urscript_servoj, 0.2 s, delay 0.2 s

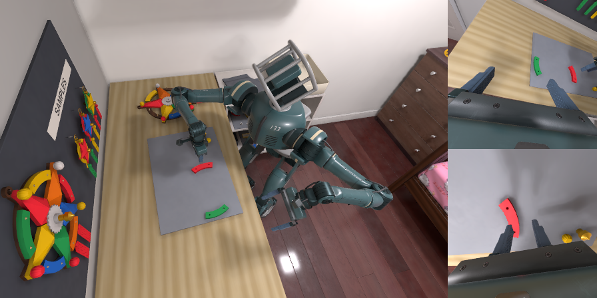R joints 88 44 -76 116 -85 102 91, 392 -156 79, -1 0 -100, -31 -95 1, 40. L joints 120 93 -93 128 -76 62 -168, 413 294 213, 62 -45 -64, -49 -86 13, 110. Torso joints 254. Base. Camera 807 395 1077, -43 -40 -81, -73 68 5
servoj([1.5312, 0.7620, -1.3302, 2.0249, -1.4898, 1.7826, 1.5828]) # right
rq_move(163) # right
servoj([2.0974, 1.6277, -1.6289, 2.2288, -1.3262, 1.0798, -2.9399]) # left
rq_move(0) # left
set_torso([0.254])
set_base([0.000, 0.000, 0.0000])

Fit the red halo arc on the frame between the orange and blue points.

servoj([1.5174, 0.6819, -1.3594, 1.9970, -1.5256, 1.7494, 1.6677]) # right
servoj([2.0986, 1.6275, -1.6278, 2.2270, -1.3236, 1.0810, -2.9414]) # left
set_torso([0.253])
set_base([0.000, 0.000, -0.0002])
